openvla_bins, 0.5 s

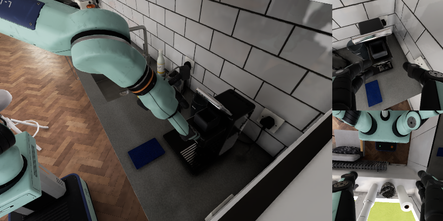R -565 156 49, 0 69 73, 83 -40 38, 152, tips 0 -92 177, 15 90 178, -15 90 178. L 57 25 438, 55 44 71, 29 69 -66, 80, tips 0 52 177, 15 -51 178, -15 -51 178. Camera 678, 1 -69 -73

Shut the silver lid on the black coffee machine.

128 128 128 128 128 128 255 128 128 128 128 128 128 128 128 128 157 97 69 137 156 117 136 128 128 128 128 128 128 128 128 128
